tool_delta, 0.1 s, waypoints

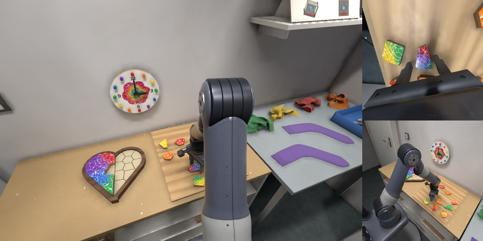R 75 678 482, 1 100 -1, -65 1 76, 58. Base. Camera 710, 0 63 78, 100 0 0

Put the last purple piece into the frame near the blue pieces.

R500500500499500501500 B500500500
